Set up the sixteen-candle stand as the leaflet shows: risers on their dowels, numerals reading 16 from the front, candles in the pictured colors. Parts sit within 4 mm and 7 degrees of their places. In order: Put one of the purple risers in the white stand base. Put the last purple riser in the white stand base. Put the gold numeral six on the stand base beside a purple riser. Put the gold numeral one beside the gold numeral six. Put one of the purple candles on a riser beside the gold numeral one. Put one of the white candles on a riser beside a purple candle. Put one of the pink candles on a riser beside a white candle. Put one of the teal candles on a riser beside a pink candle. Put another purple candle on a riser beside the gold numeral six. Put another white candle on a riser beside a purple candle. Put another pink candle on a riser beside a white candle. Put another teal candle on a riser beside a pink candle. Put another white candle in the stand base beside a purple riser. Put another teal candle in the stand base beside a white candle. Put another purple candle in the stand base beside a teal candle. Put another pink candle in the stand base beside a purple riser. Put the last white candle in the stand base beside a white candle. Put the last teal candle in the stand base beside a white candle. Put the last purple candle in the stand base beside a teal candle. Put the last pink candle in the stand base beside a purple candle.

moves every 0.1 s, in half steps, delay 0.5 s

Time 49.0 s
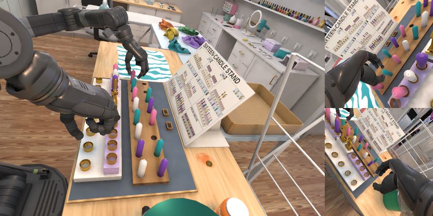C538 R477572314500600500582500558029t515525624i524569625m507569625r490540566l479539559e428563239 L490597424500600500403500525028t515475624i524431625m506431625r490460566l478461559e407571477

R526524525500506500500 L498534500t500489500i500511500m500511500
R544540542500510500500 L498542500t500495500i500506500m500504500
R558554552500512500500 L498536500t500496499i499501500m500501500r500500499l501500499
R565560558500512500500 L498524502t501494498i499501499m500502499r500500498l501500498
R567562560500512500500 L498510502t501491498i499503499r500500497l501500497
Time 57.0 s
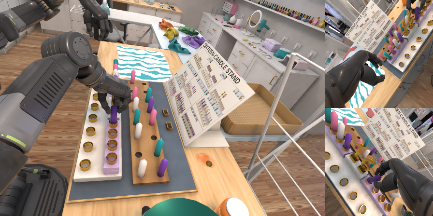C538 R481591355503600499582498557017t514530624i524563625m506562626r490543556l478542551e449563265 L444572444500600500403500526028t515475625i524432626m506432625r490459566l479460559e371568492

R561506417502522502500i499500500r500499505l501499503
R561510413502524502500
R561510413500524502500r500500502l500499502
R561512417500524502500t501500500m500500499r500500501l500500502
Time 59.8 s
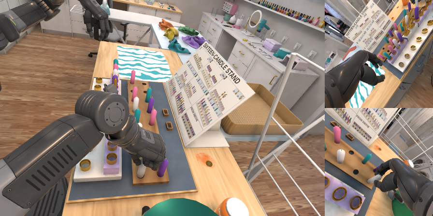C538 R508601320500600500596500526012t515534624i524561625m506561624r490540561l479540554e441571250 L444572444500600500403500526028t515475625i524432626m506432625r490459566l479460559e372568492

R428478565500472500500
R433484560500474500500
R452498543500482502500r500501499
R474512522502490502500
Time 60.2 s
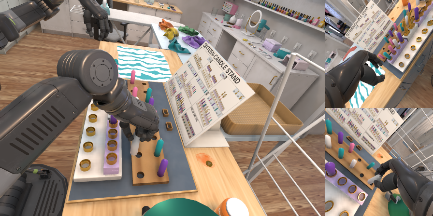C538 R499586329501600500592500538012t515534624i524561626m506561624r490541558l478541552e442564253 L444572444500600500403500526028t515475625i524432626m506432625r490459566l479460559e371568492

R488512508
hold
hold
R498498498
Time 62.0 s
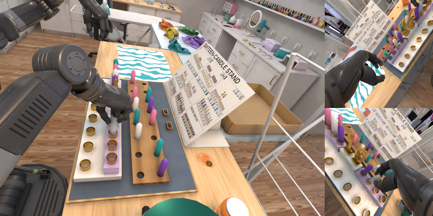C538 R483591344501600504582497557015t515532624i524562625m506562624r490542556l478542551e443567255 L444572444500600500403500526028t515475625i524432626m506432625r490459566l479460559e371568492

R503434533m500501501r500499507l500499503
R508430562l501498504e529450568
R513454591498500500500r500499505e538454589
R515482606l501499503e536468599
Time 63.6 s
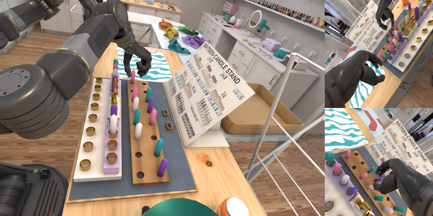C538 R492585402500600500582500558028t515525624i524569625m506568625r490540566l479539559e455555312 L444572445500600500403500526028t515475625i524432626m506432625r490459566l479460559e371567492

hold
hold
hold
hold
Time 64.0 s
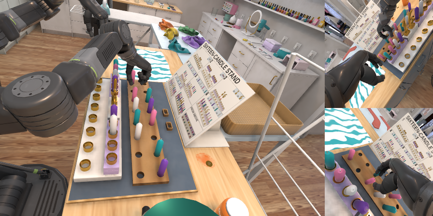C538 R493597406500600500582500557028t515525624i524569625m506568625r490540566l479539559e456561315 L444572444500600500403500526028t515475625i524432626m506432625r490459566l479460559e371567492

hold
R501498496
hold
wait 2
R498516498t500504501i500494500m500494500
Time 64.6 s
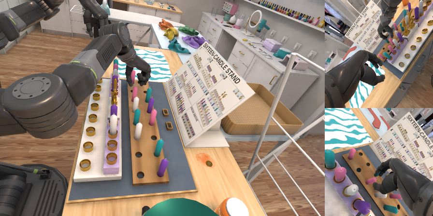C538 R493597406500600500582500557028t515525624i524569625m506568625r490540566l479539559e456561315 L444572445500600500403500526028t515475625i524432626m506432625r490459566l479460559e371567492

R498534498t500510501i500489500m500489500
R498542498t500511500i500489500m500490500
R498536498t500505499i499497499m500497499r500500499
R497524495t501510497i499496498m500497498r500500498l500500498
Rt502515495i498494497m499495497r500500497l501500497
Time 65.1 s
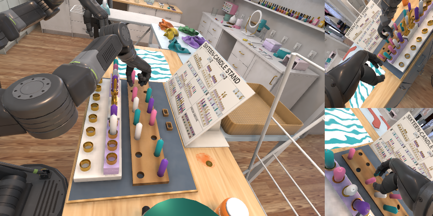C538 R493597406500600500582500557028t515526624i524569625m506568625r490540566l479539559e456562315 L444572444500600500403500526028t515475625i524432626m506432625r490459566l479460559e371567492

Ri499493498r500500497
R498498498i499492498m500494498r500500497l501501497
R498480498r500500497
R499458496r500500497l500500498
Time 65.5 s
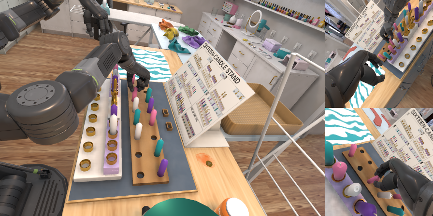C538 R493605406500600500582500557014t514532625i524561626m506560625r490540566l479539559e457566314 L444572444500600500403500526028t515475625i524432626m506432625r490459566l479460559e371567492

R498428488r500500497l500500498
R496408477
R493402456r499501498l500501498
R490412438
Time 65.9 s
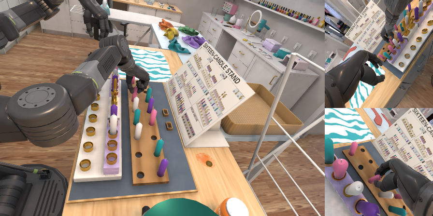C538 R493606406500600500582500558012t514533624i524561625m506559625r491540562l479539556e457566314 L444572444500600500403500526028t515475625i524432626m506432625r490459566l479460559e371567492

R489432419
R489444407r500501498l500501499
R489456399
R487462398
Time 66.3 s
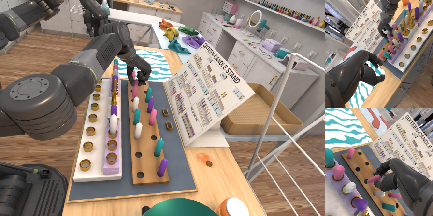C538 R493593404500600500582500557012t514533624i524561626m507559625r491540559l479540553e456559313 L444572445500600500403500526028t515475625i524432626m506432625r490459566l479460559e371567492

R487464396t503513495r500502499
R487464396
R487466396
R487466396
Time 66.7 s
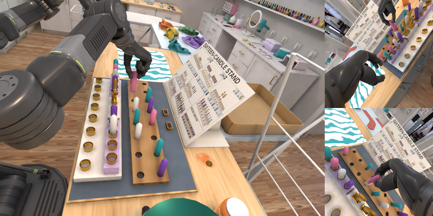C538 R491578389500600500582500557012t514533624i524561626m507559625r490541557l479541552e455553300 L444572444500600500403500526028t515475625i524432626m506432625r490459566l479460559e371567492

R487470396
R487478396
R486506400
R489536411
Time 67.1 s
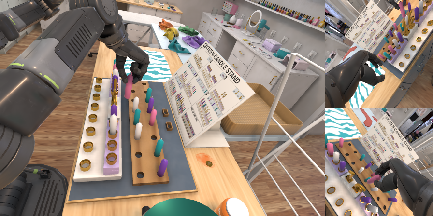C538 R489571368500600500582499557012t515533624i524561626m507559625r490543556l478542551e452552281 L444572444500600500403500526028t515475625i524432626m506432625r490459566l479460559e371568492

R492566440
R495578469
R498568488498500500500
R499546496
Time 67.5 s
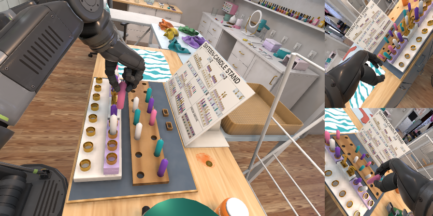C538 R487565346500600500582499557012t515533624i524561626m507559625r490543556l478542551e446553265 L444572444500600500403500526028t515475625i524432626m506432625r490459566l479460559e371568492

R498522500
hold
hold
hold
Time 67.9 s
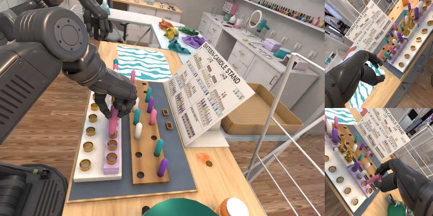C538 R485577333500600500582500557012t515533624i524561626m507559625r490543556l478542551e440562252 L444572444500600500403500526028t515475625i524432626m506432625r490459566l479460559e371568492

hold
R498498500t501513497i498491497
R498498502
hold
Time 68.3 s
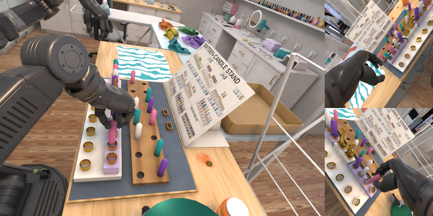C538 R485584333500600500582500557012t515533624i524561626m507559625r490543556l478542551e440565250 L444572444500600500403500526028t515475625i524432626m506432625r490459566l479460559e371568492

hold
hold
R496500497504500499500
R497504495507500495500
R497504495507500495500
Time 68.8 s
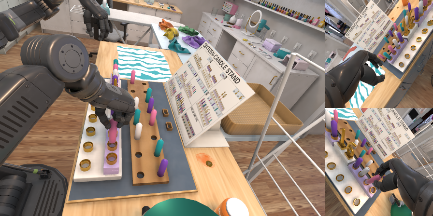C538 R485584333500600500582500557012t515533624i524561626m507559625r490543556l478542551e440565250 L444572444500600500403500526028t515475625i524432626m506432625r490459566l479460559e371568492

R497506495505500497500
R496514497e490504486
R496522497502500498500t501510497i499493498m499496498
R498522500t500503499i500498499m500499499
R498520498t500499500i500501500m500501500
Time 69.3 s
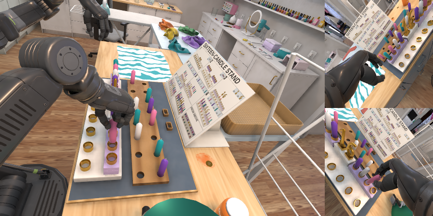C538 R485585333502600503582497557012t515533624i524561626m507559625r490543556l478542551e438567248 L444572444500600500403500526028t515475625i524432626m506432625r490459566l479460559e371568492

Rt500499500i500502500
Rt500498500i500502500m500502500
R498494500t500498500i500502500m500503500
R498490500t500495500i500505500m500506500r500499501l500499501
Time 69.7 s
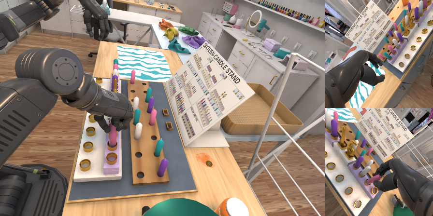C538 R485588333503600504582495557012t515533624i524561626m506559625r490543556l478542551e437567247 L444572444500600500403500526028t515475625i524432626m506432625r490459566l479460559e371568492

R500476500t500494500i499506500m500507500r500499502l500499504
R508462501500502500500t500496500r500498506l500499503
R532454505498510502500r500499504l501498504
R557458512497518504500r500497504l501498503
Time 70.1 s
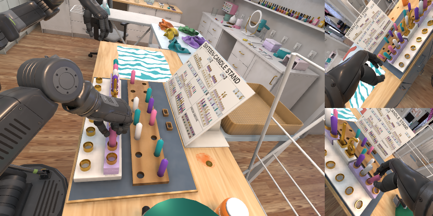C538 R485590333504600505582494557016t515531625i524563626m506561625r490543556l478542551e437569246 L444572444500600500403500526028t515475625i524432626m506432625r490459566l479460559e371568492

R580480517497524504500r500498503l501499503
R592506519498526502500r500499503
R596522518496528501500l500500502
R592530518496528501500
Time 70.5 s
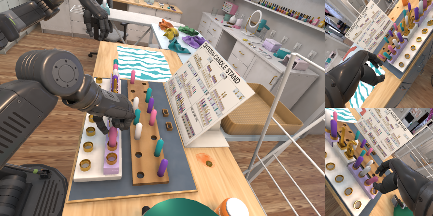C538 R486586333504600505582494557028t515525625i524569626m506568625r490541559l478540554e438567247 L444572444500600500403500526028t515475625i524432626m506432625r490459566l479460559e371568492

R579544515498524502500r500501501
R561558512498518500500r500501501
R536556504498510498500r500501501
R514544500500504498500
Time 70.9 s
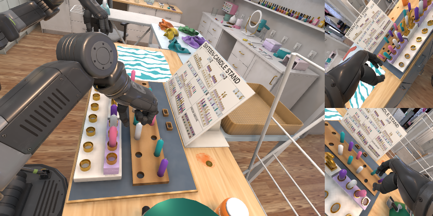C538 R501582336501600503590498544029t515525625i523569626m506569625r490539564l479539558e445563258 L444572444500600500403500526028t515475625i524432626m506432625r490459566l479460559e371568492

R500522498
hold
hold
hold
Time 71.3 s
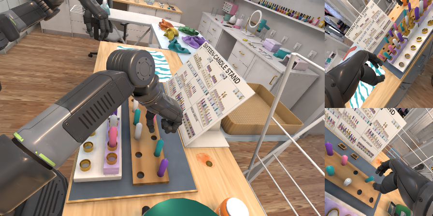C538 R518591340499600500596500528029t515525625i523569626m506569625r490540565l479539559e452565270 L444572445500600500403500526028t515475625i524432626m506432625r490459566l479460559e371568492

R500518498t500504500i500497500m500498500 L513502484
R499536496t500509500i500491500m500492500 L528504466
R499544496t500509500i500490500m500491501 L548508445
R498538498t501505498i500497499m500498499l500501500 L560510431
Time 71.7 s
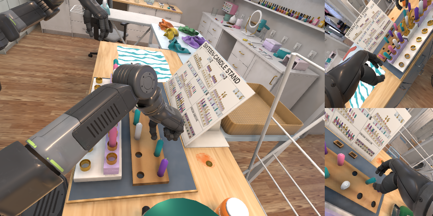C538 R520597340500600500596500526029t515525625i523569626m506569625r490540566l479539559e452568270 L444572444500600500403500526028t515475625i524432626m506432625r490459566l479460559e371568492

R498522498t501500500i500498500m500499500 L566514422e576478470
Rt501506498i500496499m500498499 L566516422500500500500e581480465
Rt501511497i499493498m500494498r500500497l501500498 L568512422e582484459
R498496500t501515495i499492497m499493497 L568514422e581488453
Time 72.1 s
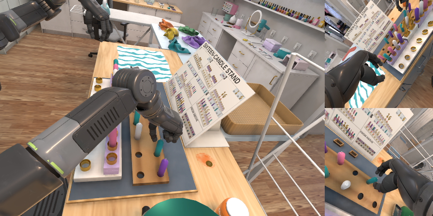C538 R520601340500600500596500526023t515528625i523566626m506566625r490540566l479539559e452569270 L447573442500600500403500526028t515475625i524432626m506432625r490459566l479460559e375567491

R498478500r500500497l501500497 L570514419e580486446
R496458497t501514496r500500497 L568514420
R485434491500498500500m500494498l500500498 L568514422
R470420485500492500500r500500497l500500498 L565516424
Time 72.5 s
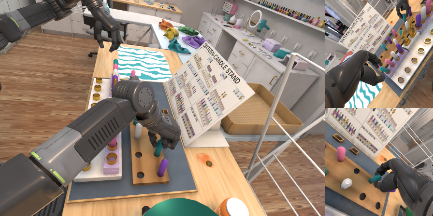C538 R520606340500600500596500526015t515532624i524561626m506562625r490540566l478539559e452572269 L461576427500600500403499526028t515475625i524432626m506432625r490459566l479460559e391563485

R446428473500484500500 L565520424
R425450461500478500500r500500497l500501498 L563528425
R413468451500474500500 L553548438
R409476450500472502500e451498427 L538564456e530524466
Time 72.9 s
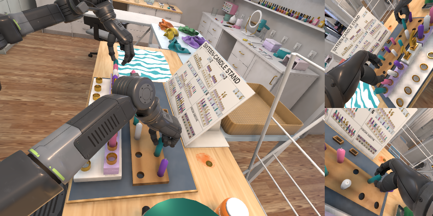C538 R520601340500600500596500527012t515534624i524561625m506561625r491540561l479539556e452568269 L478579408499600500403499526028t515475625i524432626m506432625r490459566l479460559e411560471

R410480455500474502500r499501499l500501498 L520562479
R417480462500476502500 L507546495
R436486471500480502500 L500522502
R457490481498486502500t502513496r500501499l500501499
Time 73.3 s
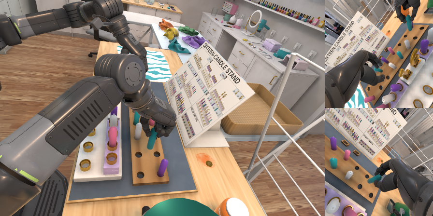C538 R508588333501600500593499538012t515534624i524561625m506561625r491540558l479540553e445566257 L492585393499600500403499526028t515475625i524432626m506432625r490459566l479460559e423562458

R479496490
R492498499 L498498502
Rr500502499
hold
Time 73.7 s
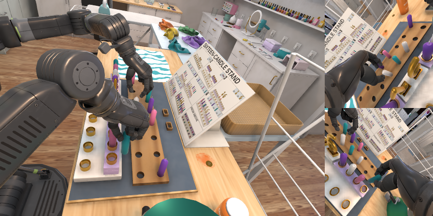C538 R493585325501600500585499552012t515534624i524561625m506561625r490541557l478541552e437566247 L496596388500600501403499526028t515475625i524432626m506432625r490459566l479460559e425566456

hold
hold
L498498502
R497496504 L497498504
